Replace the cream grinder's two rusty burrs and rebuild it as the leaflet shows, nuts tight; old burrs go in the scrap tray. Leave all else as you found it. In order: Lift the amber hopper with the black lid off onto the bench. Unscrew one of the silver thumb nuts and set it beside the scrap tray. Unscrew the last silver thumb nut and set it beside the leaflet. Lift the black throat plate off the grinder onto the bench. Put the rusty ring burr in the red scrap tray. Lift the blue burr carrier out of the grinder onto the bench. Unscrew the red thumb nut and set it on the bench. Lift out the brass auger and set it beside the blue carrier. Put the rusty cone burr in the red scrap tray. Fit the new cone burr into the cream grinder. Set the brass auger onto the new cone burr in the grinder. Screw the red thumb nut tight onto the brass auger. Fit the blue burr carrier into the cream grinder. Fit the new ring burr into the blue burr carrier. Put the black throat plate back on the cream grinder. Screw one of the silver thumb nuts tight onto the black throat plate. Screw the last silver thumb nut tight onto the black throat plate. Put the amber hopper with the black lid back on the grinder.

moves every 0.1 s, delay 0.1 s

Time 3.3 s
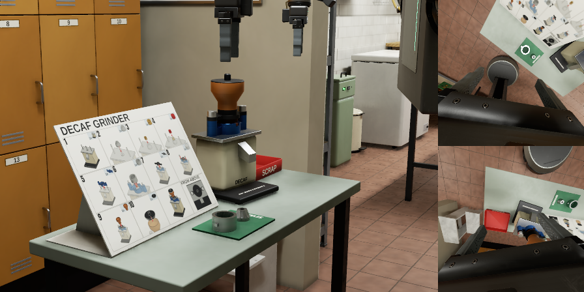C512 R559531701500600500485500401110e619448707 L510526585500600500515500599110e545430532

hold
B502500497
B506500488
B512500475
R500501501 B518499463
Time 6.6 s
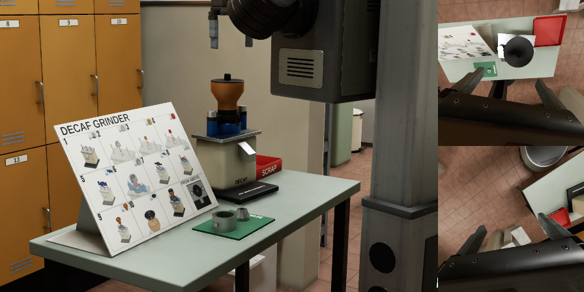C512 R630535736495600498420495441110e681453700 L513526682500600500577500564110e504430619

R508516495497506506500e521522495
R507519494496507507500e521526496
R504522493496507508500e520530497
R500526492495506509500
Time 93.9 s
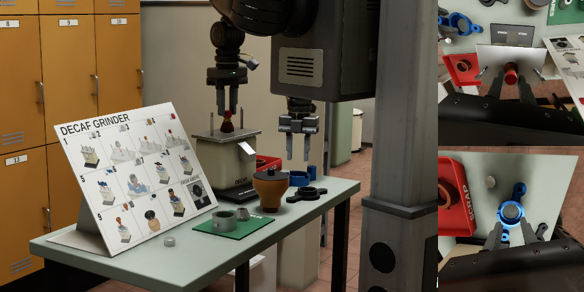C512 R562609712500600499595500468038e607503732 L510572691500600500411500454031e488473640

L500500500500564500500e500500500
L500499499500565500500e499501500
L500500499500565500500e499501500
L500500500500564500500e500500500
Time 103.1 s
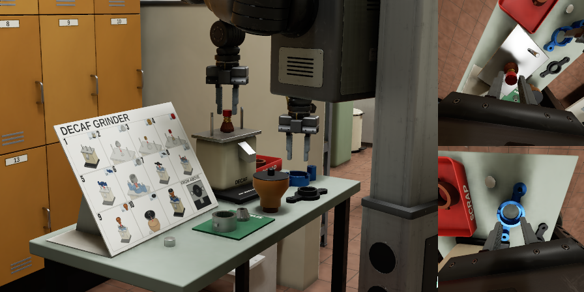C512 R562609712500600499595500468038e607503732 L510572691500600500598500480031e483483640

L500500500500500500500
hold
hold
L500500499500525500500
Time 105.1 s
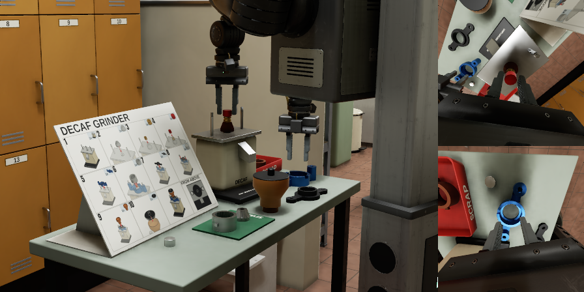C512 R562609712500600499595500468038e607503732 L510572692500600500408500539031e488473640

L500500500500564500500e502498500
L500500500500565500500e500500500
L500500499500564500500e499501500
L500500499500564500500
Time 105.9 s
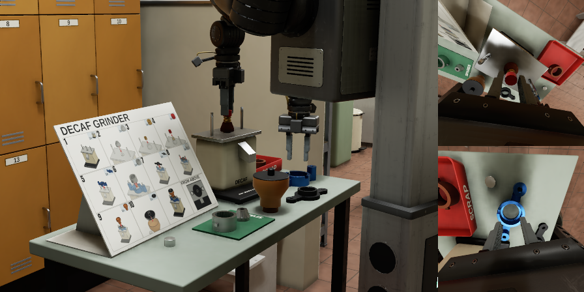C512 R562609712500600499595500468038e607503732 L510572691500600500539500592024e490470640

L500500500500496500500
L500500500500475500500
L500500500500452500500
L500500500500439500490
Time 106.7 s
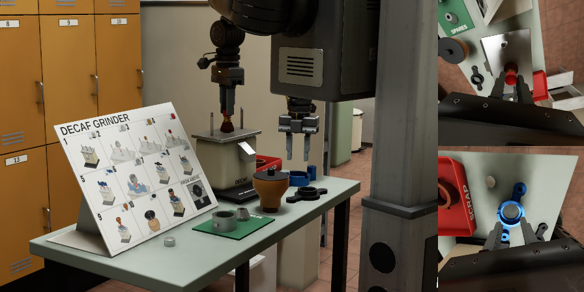C512 R562609712500600499595500468038e607503732 L510572691500600500437500578024e484479640

L500500500500436500500e496510500
L500500500500436500500e498506500
L500500500500436500500e498501499
L499500500500436500500e498501499
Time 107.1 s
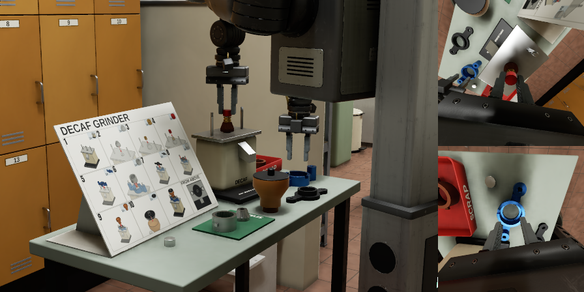C512 R562609712500600499595500468038e607503732 L510572691500600500400500501024e483482640

L499500500500437500500e500500500
L499500500500437500500e501498500
L499500500500436500500e500500500
L499500500500436500500e498501499
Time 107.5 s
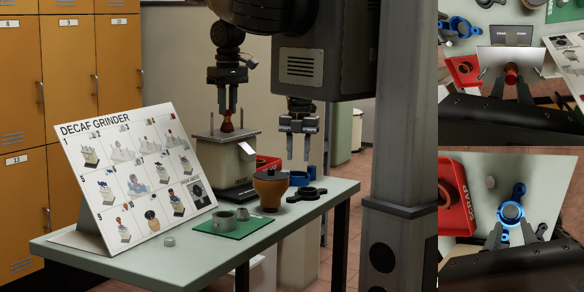C512 R562609712500600499595500468038e607503732 L510572691500600500436500423024e483482640

L499500500500436500500e500499500
L499500500500436500500e501498500
L499500500500437500500e500500500
L499500500500436500500e500500500
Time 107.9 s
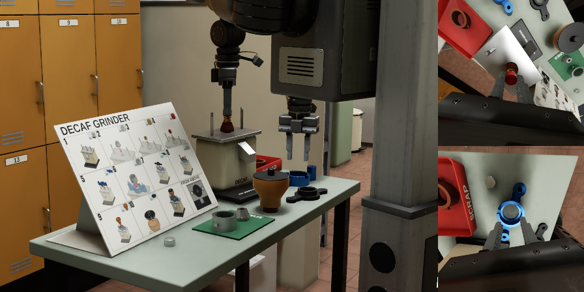C512 R562609712500600499595500468038e607503732 L510571691500600500519500402024e483482640

L499500500500436500500e500500500
L499500500500436500500e500500500
L499500500500437500500e501498500
L499500499500436500500e501501501
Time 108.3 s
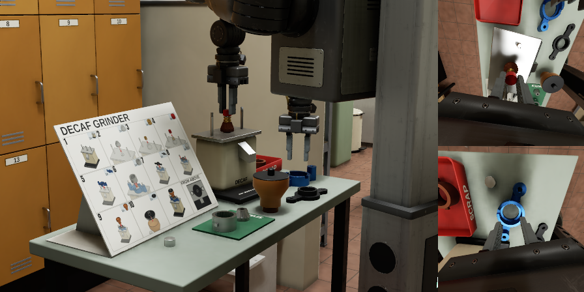C512 R562609712500600499595500468038e607503732 L510571692500600500588500453024e483481640

L499499499500441500500e500500500
L499498500500462500500
L500496499500484500500
hold
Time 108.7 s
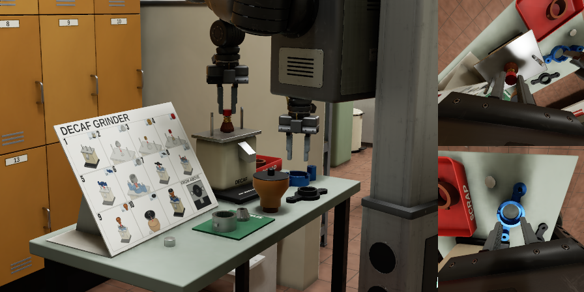C512 R562609712500600499595500468038e607503732 L510571692500600500599500517024e483481640

hold
hold
L500492500
R500498500 L499483499
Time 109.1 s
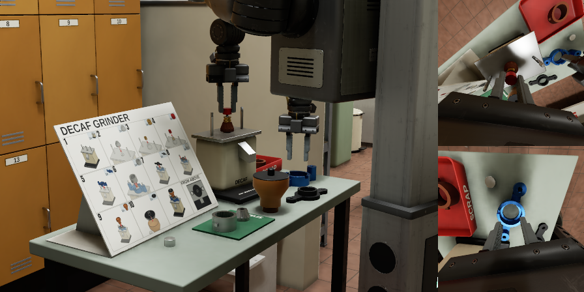C512 R562609712500600499595500468038e607503732 L510570691500600500598500518024e483481640

R499490498 L498476493500501500500
R497479494 L497475483500502500500e490473488
R491465486 L494484467500505500500e479473481
R486456478 L490497453499507500500e468485476
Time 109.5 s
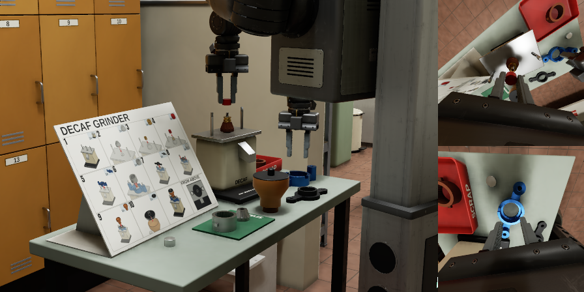C512 R562604711499600499595500468038e607498732 L509561687499600500599501516024e479471635

R480453472 L488510446499508499500e462498474
R475456470 L488516447500508499500
R470459471500500499500 L489522448500508500500
R468462472 L490523450499507500500
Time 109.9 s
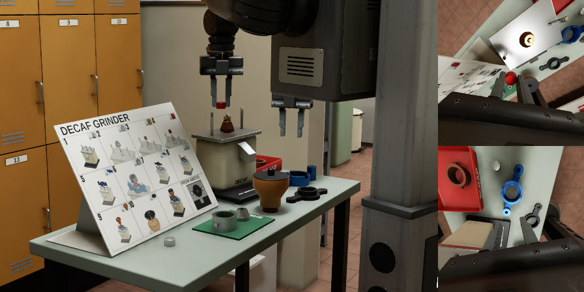C512 R553585700499600500595500468038e596485729 L504565667500600500600500505024e464472625

R463463475 L490526449499507500500
R458466478 L490527450499507500500
R452472484e462478476 L490528451500508500500e478518481
R448478489 L489528452500508500500e480519481
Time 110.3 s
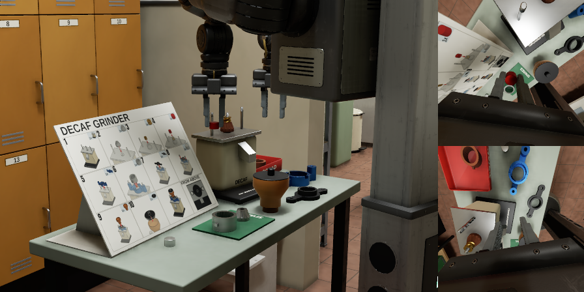C512 R537571690500600500595500468038e581476721 L500576647500600500600500495024e453480617

R445487497 L490530453500507500500e478528479
R446495503 L491531454499507500500e478534478
R455502506 L491533454499507500500
R469506506 L491533456500506500500
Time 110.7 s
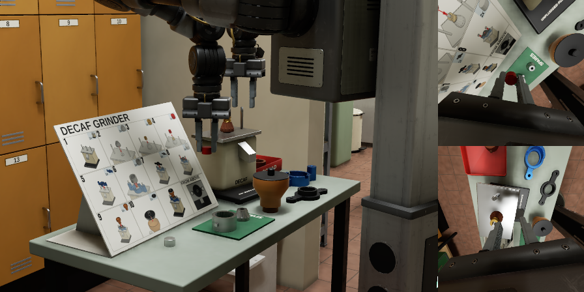C512 R516567690501600499595499468038e567474711 L496588628500600500599500484024e445492609

R485505504 L491534457500506500500
R495502503 L492535457500506500500
R500500501 L492537458500506500500
L492539461500506500500
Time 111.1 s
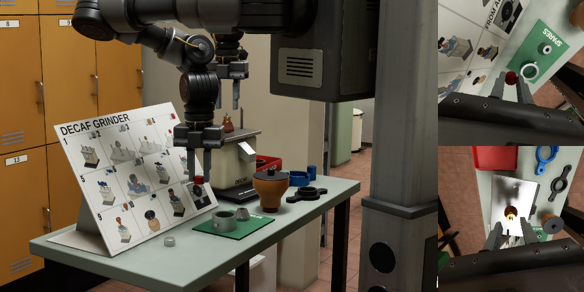C512 R510568691500600499595499468038e564476709 L492603610500600500597500476024e438508596

L493541466500505500500
L494540471500504500500
L496534481500503501500
L498527489
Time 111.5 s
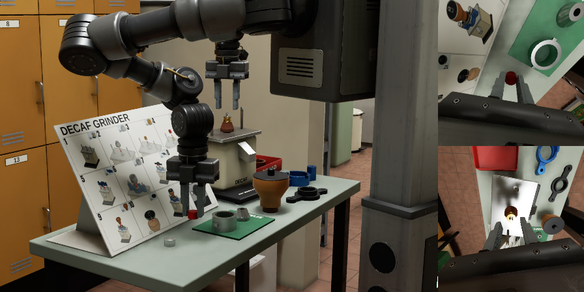C512 R510568691500600500595500468038e564476709 L489619597500600499595500469024e436523581

L500520496
L500514500
L500507501
hold
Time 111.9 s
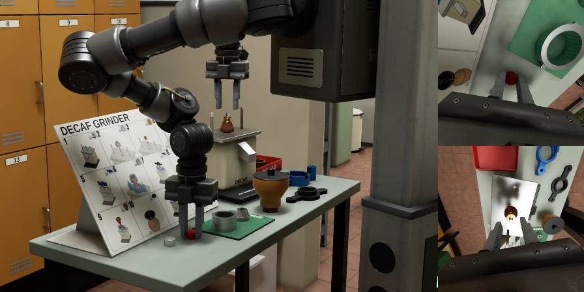C512 R510568691500600500595500468038e564476709 L489626595499600499595500468024e437527578

hold
hold
L500500500
hold
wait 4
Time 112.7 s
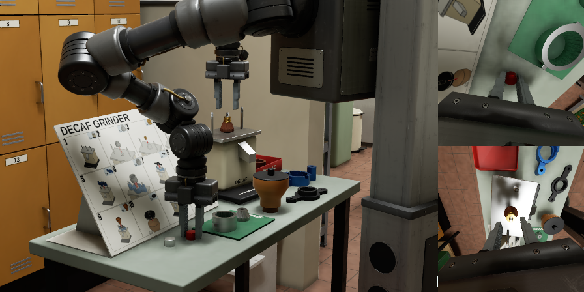C512 R510568691500600500595500468038e564476709 L489626595499600499595500468024e437527578

hold
hold
L500500500500500500515
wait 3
R500501500 L500498500
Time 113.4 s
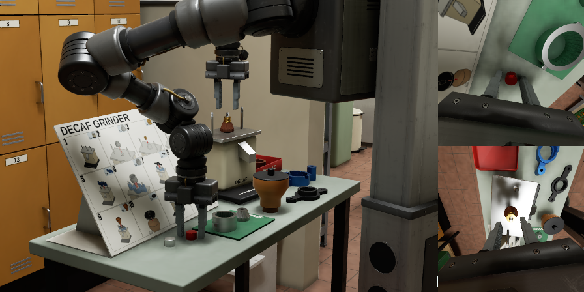C512 R510568691500600500595500468038e564476709 L489626595499600499595500468039e437527578

R500504500 L501492500
R500508500 L502484502500501500516
R501515500 L506474507500502499500
R501519500 L513470514500503500500
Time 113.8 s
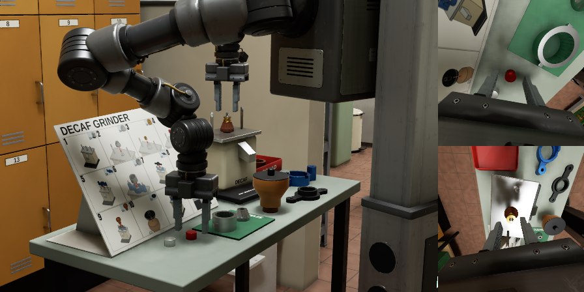C512 R510571691500600500595500468038e563478709 L490620596500600500594500467055e436523581

R501516500 L523475525500506500500
R500511501501500500479 L533484535500509500500
L538493540500510500500e535495569
L540500541500510500500
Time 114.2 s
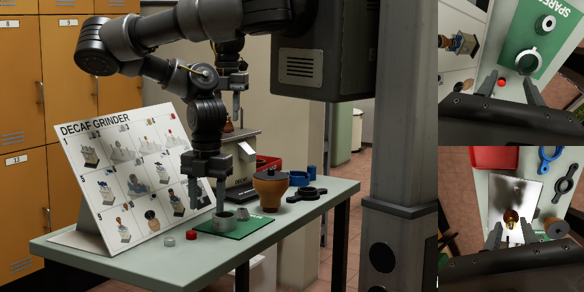C512 R510576691500600500595500468033e562481709 L502613609500600500590500457055e445520605

R501500500 L539505540500510500500
L537508537500509500500
L528509529500507500500
R500500500500500500494 L519508520500505500500
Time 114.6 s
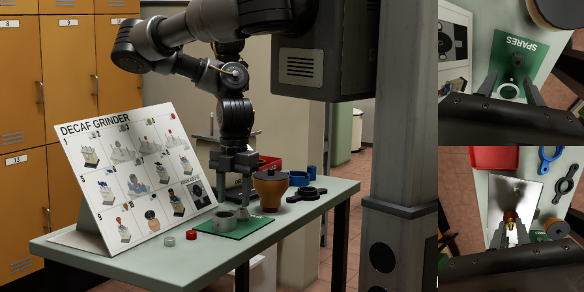C512 R510576691500600500595500468021e562481709 L516615623500600500585500447055e460522622

L510505510
hold
hold
R500499499 L500501500
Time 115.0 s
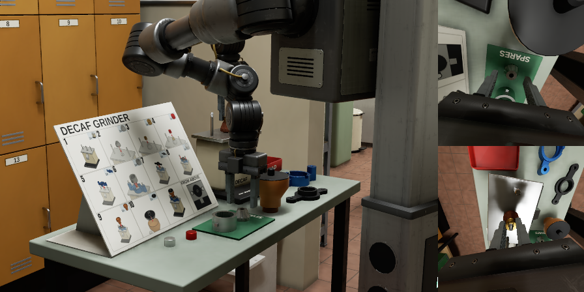C512 R510576691500600500595500468020e563481709 L518617626500600500583500445055e463523624

R500492500 L500504500
R500483500 L500508499
R500475500 L500514499
R502473499500499500500 L500519499
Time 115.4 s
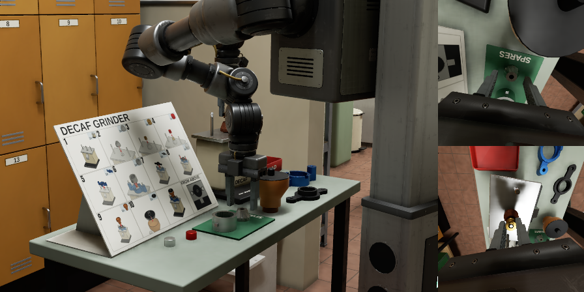C512 R510571691500600500595500468020e564478709 L519620626500600500583500445055e463526623

R510477500500495500500 L500517499
R523485501500491500500 L500512500
R538498503500485500500e528490518 L500506501
R549511504499481500500 L501502500500500500478
